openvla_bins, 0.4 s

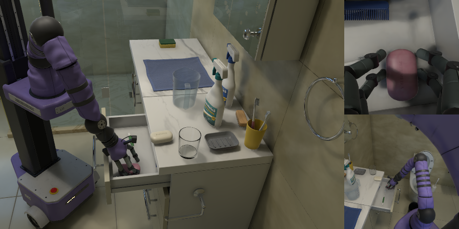R -154 206 1227, 44 70 56, 8 59 -80, 46, tips 18 -31 147, 18 31 147, -18 33 147, -18 -32 147. Camera 937, 6 -80 -60

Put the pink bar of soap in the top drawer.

128 128 128 128 128 128 128 128 119 128 128 137 128 128 136 130 128 119 130
